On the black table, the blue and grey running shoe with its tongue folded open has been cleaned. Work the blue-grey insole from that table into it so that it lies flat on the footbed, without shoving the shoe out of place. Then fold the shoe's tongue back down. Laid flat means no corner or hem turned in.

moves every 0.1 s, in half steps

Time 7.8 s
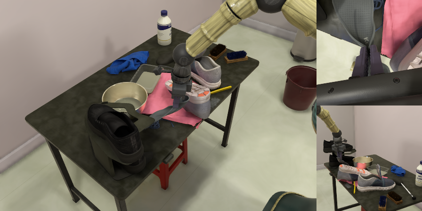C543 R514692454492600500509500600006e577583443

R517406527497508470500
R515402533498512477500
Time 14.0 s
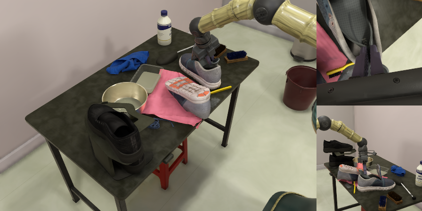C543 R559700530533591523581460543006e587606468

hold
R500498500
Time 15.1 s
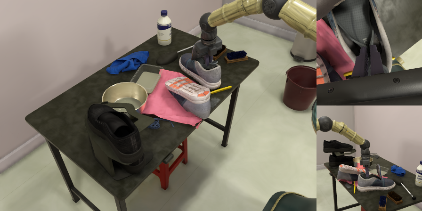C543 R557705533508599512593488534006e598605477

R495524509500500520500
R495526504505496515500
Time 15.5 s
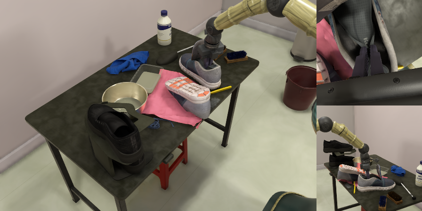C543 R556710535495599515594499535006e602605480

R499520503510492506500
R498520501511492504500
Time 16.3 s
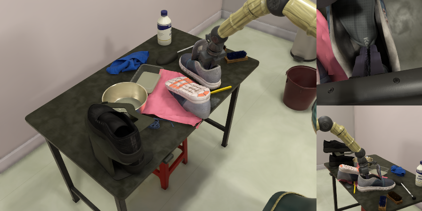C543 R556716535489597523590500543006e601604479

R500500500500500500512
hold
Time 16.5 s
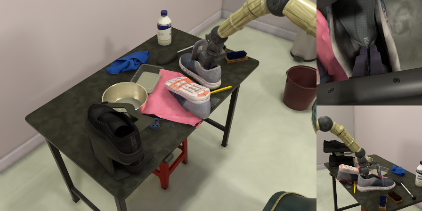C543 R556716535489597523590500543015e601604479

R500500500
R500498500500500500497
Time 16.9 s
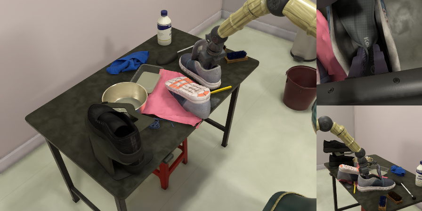C543 R556716535489597523590500543016e601604479

R500500500
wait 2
R499486503494496496503
R497470504486492493500
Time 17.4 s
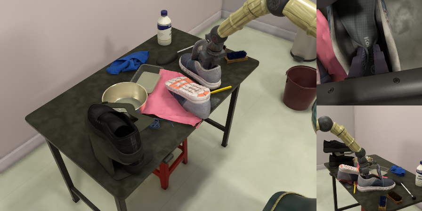C543 R556715535490597522590500544019e602605480

R499464503486490493500
R501468502488490494514
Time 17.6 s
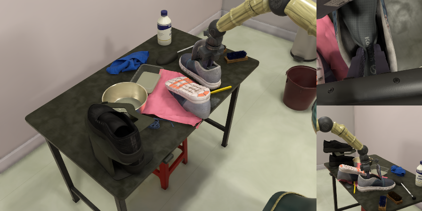C543 R556711536492598516588500547019e604605481

R500478500492494497500
R500492500
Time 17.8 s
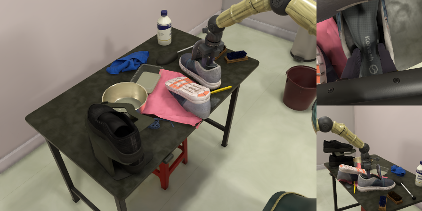C543 R556708536493599512587500549033e605605482

hold
hold
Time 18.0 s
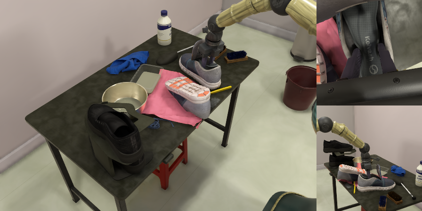C543 R556708536493599512587501549033e605605482

hold
hold
R499486503
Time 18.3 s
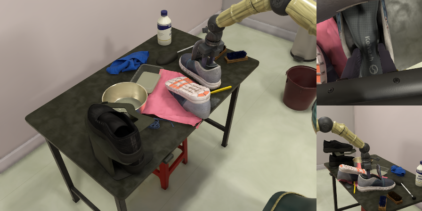C543 R556708536492599512587501549033e605605482

R497474504
R498468505e505486502
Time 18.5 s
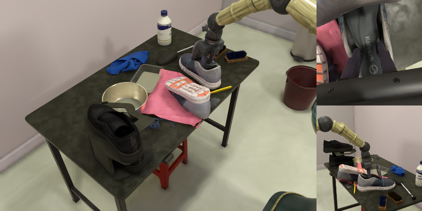C543 R555705536492599512587501549033e605603481

R500474504499500498503e507490501
R499484503
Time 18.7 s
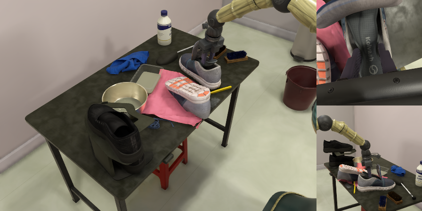C543 R555702537493599512587500549036e606602482

R498494501500500500534
hold
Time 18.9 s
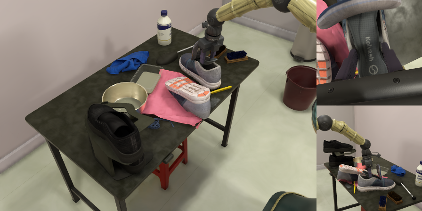C543 R555702537493599512587500549058e606602482

hold
hold
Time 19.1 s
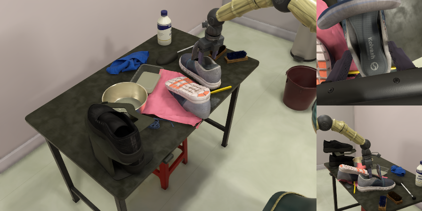C543 R555702537493599512587500549070e606602482

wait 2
R502498495496500497460
R504498489491500495460
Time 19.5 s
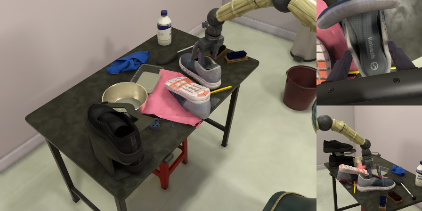C543 R555702536494599511587500549064e606602482

R506498488492500497460
R506502493496500497472
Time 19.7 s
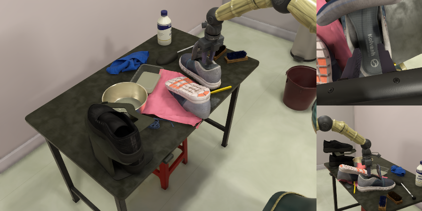C543 R556702535495600508587501549027e606603482

R506514495496500497500
R504528494494500496500
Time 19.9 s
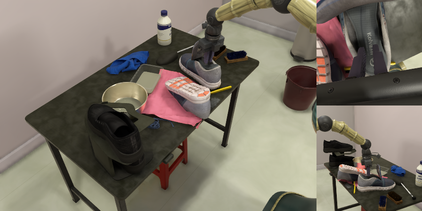C543 R556703535496600507587500549015e605604482

R504536494494500496500
R502536495494500496500
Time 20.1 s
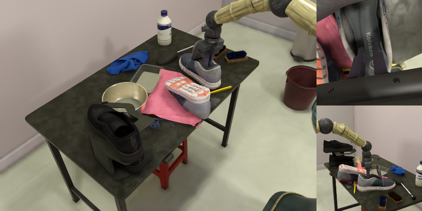C543 R557707534498600504587500549015e605608483

R504538494
R504538494496500497500
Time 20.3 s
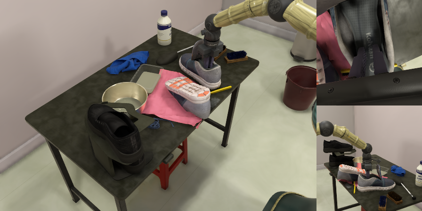C543 R557711533499600502587500549015e604612483

R504536494
R504536494497500499500
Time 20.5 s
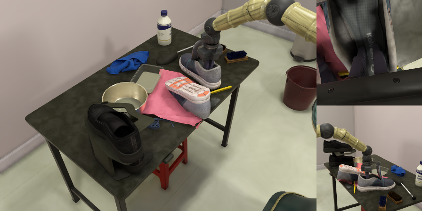C543 R557715533500600501587500549015e604615483

R503528496
R501522497
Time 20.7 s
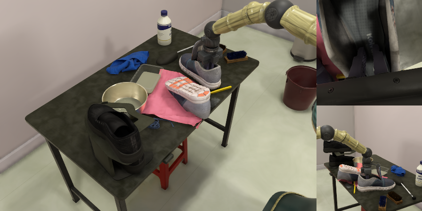C543 R558718532500600500587500549015e603618483

R500518500
R500518500
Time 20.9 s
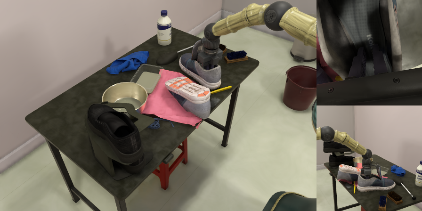C543 R558720532500600500587500549015e603620483

R500510500
hold
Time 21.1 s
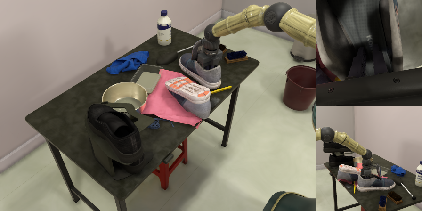C543 R558721532500600500587500549015e603621483

R500496500497500499500
R502484499496500497493
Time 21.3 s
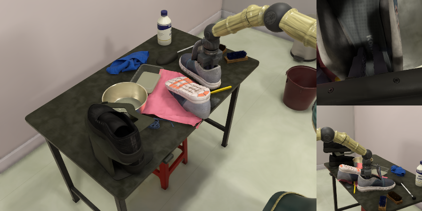C543 R558720532500600500587500549015e603621483

R503474496491500495500
R504468494488500493495
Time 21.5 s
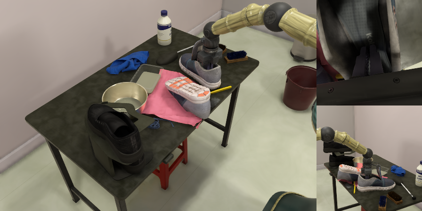C543 R558719532501600498587500549005e603621483

R504472494485500492500
R503478492482500491500
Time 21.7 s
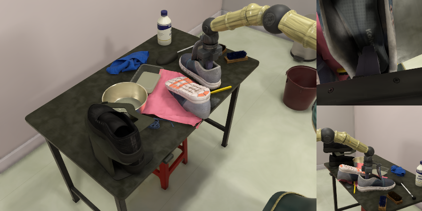C543 R558715531505600491587500549000e602623482

hold
R500496496
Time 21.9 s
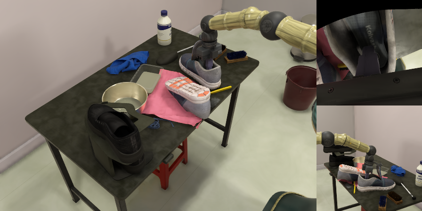C543 R559713531507599487587500549000e601628481

hold
hold
